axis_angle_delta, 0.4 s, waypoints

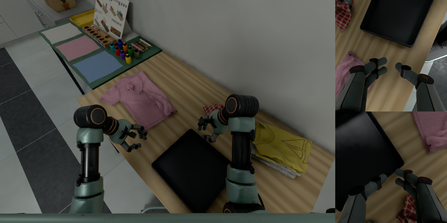R 446 -154 915, 14 28 -95, 96 18 20, 17, tips 0 -18 146, 12 17 147, -12 16 147. L 404 111 916, 7 -49 -87, -87 40 -30, 17, tips 0 18 146, 12 -17 146, -12 -16 147. Base. Head 0 54. Camera 126 0 1512, 58 0 -81, 0 -100 0

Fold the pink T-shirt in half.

right position: 3.5 2.4 1.0; rotation: -0.03 -0.24 0.97 18.4; gripper: 2.0; thumb: 0.0 -0.2 0.0; index: 0.0 0.2 0.0; middle: 0.0 0.2 0.0
left position: 2.4 0.0 0.7; rotation: 0.44 -0.55 -0.70 4.5; gripper: 2.0; thumb: 0.0 0.2 0.0; index: 0.0 -0.2 0.0; middle: 0.0 -0.2 0.0
base: 0.0 0.0 0.0
head: 0.0 -0.1
